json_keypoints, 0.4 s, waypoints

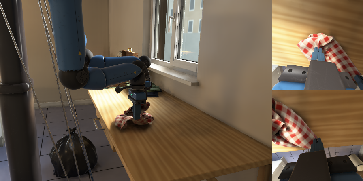R 371 -63 901, 0 0 -100, 5 -100 0, 2. L 489 144 901, 0 0 -100, -6 -100 0, 2. Base. Camera 34 -938 1264, 34 91 -25, 94 -35 2
{"right": {"points": [370.8, -63.7, 1020.6, 370.1, -52.2, 900.6, 371.2, -74.5, 900.5]}, "left": {"points": [488.6, 143.5, 1021.3, 488.1, 132.8, 901.3, 489.4, 155.1, 901.4]}, "base": [0.0, 0.0, 0.000]}

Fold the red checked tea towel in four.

{"right": {"points": [371.1, -61.8, 1020.9, 370.3, -51.9, 900.9, 371.2, -71.8, 900.9]}, "left": {"points": [488.7, 145.4, 1021.0, 488.2, 135.5, 901.0, 489.4, 155.5, 901.0]}, "base": [-3.1, -13.1, -0.006]}
